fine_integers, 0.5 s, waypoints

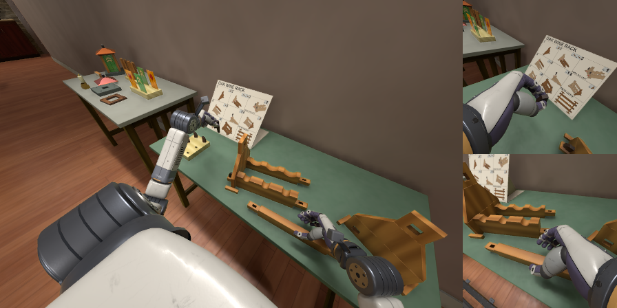R 437 7 860, -10 64 -77, 99 15 0, 50, tips 15 15 124, 21 79 126, 4 79 125, -13 80 122, -27 82 109. L 549 516 1013, 68 -26 -69, -43 -90 -8, 4, tips 15 -38 124, 23 -57 126, 7 -57 125, -10 -42 56, -22 -42 51. Base. Head 40 44. Camera 113 53 1421, 55 46 -69, 64 -77 0
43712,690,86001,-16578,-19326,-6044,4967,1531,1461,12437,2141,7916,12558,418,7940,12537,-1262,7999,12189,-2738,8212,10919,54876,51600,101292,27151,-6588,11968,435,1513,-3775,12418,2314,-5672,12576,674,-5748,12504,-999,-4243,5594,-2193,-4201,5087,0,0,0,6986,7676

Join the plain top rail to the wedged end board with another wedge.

43720,678,86033,-16582,-19327,-6043,4979,1544,1479,12439,2142,7929,12558,372,8001,12532,-1264,7934,12188,-2742,8240,10881,52883,42396,107390,22845,-14636,11084,0,1712,-5710,11623,2184,-4686,12228,560,-4836,12090,-1010,-4263,5581,-2157,-4202,5075,1,-15,-3,6983,7676
